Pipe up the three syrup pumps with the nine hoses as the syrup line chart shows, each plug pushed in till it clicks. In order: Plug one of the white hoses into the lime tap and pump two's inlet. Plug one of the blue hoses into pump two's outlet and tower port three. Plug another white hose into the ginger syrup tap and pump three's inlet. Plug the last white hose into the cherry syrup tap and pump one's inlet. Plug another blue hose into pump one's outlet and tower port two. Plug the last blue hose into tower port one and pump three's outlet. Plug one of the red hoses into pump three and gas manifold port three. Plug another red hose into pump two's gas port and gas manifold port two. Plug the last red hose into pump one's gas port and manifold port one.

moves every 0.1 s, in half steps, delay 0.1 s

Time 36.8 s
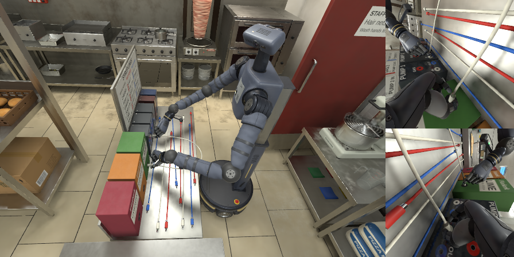C544 R450736475432573497504500400012t517529624i515569626m507543567r490541559l478540553e541688549 L453732408432571481504478403013t519471624i515431625m507457566r490458559l479460553e557683366

R554442514494508502500m500501504l500500502 L555444487508490503500m499500506r500500504l500500502
R543432526490516503500m500501503r500500502l500500502 L544440475515484508500t499500500r500500502
R526428536484526506500r500500502 L525442465519478510500r500500502l500500502
R514434544482530507500m499500502r500500502 L516448457522474510500m500500501r500500502
R511440549485530507500r500500502l501500502 L512454453519472510500r500500502l500500502e551488483
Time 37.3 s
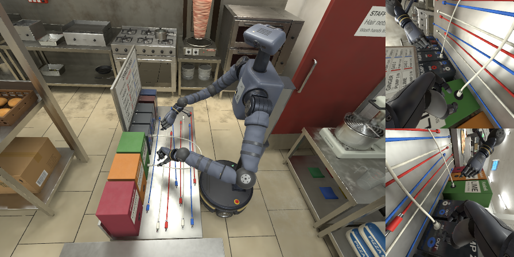C544 R461720481429571500492492401015t515526624i515568625m507543573r490540564l478540558e552693558 L465718403431569480516488402014t516473624i515432625m506457574r490459564l478460557e570676355

R509452556490532506500 L510462444515470511500r500501501e552498493
R505466564494534508500i500499500 L509470437513470512500r500501501l501500501e551504498
R502482570498534507500 L507484428509468511500l501500501
R498492571501534507500 L504494422506466510500
R495498573502534506500 L503498421503466510500
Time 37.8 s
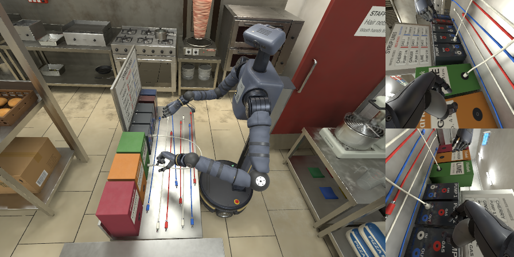C544 R463708498427567516463482409014t515526624i515568626m506543574r490540566l479540559e566699559 L467708386431566471543506410014t516473624i515432625m506457574r490460566l479460559e584675353

R495504573504534505500 L502502419501466510500
R493512575507534505500 L499510416499466508500
R489522573508534503500 L495520417500464506500e509552550
R482540565510532499500 L489538423497466503500e491556558
R474560559513530494500 L480558430493470498500e473552558
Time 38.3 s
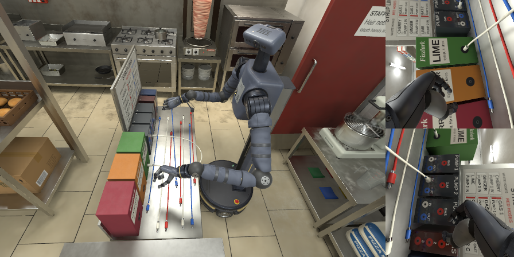C544 R462710519433562541437482424014t515526624i515568626m506543574r490540566l479540559e575704554 L468710362438561451569512429014t516473624i515433625m506457574r490460566l479460559e592685361

R469574550515526490500e481502474 L474574443491474492500
R467578539515522490500e470496484 L472578455491478489500
R472568529512518490500e466492495 L474570467491482489500
R480552523511512491500e470492499 L479554476491486492500
R490528513506506495500e483496499 L488530489
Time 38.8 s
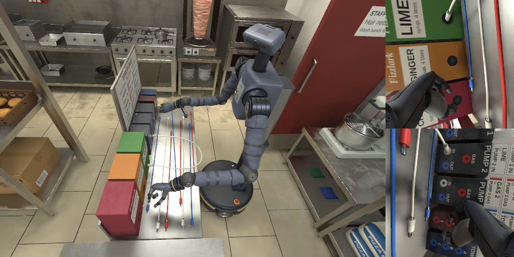C544 R455728533451561562420497440014t515526624i515568626m506543574r490540566l479540559e570704548 L462728346456560434584503446014t516473624i515433625m506457574r490460566l479460559e582696375

R500510503502502499500e496498498
hold
hold
hold
hold
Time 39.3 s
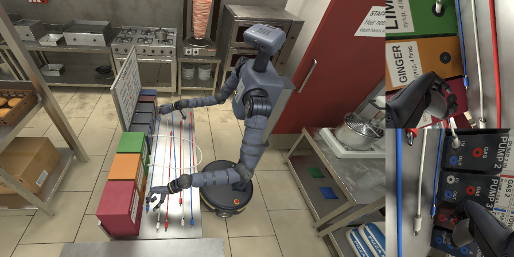C544 R454732535454560566418500442014t515526624i515568626m506543574r490540566l479540559e568703548 L461732344458559431586501449014t516473624i515433625m506457574r490460566l479460559e579697377

hold
R500498500
hold
hold
R488522492500498500500t500499500e485494507 L487522506499502498500t500501500i500499500
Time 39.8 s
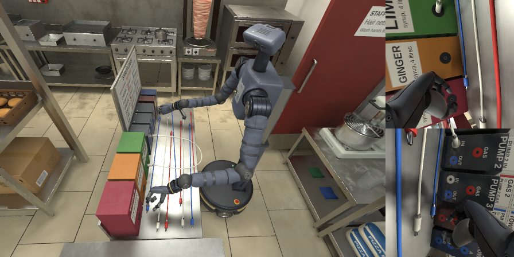C544 R454732535454560566418500442014t515526624i515568626m506543574r490540566l479540559e568703548 L461732345458559431586501449014t516473624i515433625m506457574r490460566l479460559e579697377

R476546484501496502500e471490504 L476544512497504500500
R470556481503496500500e466488500 L469554516498504501500
R472552479501496502500e468488491 L470554518498504501500
R483538480 L483540517i500501500
R497524481500498500500 L496524517500502500500
